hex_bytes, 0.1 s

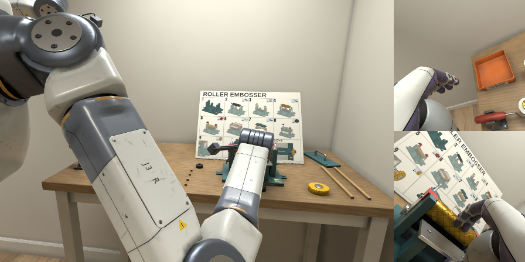R 182 246 679, 28 79 54, 11 -59 80, 50, tips 15 13 124, 24 78 126, 7 79 125, -10 43 57, -22 42 52. L -376 29 759, 0 100 0, 16 0 -99, 96, tips 15 12 123, 21 -106 124, 4 -106 125, -13 -107 122, -28 -104 102. Base. Camera 335, 0 24 97, 100 -1 0

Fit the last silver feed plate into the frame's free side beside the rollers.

7F57F07C58598017E9791800800800800800800800800800800800800800800800800800800800800800000800800800800800800800800800800800800800800800800800800
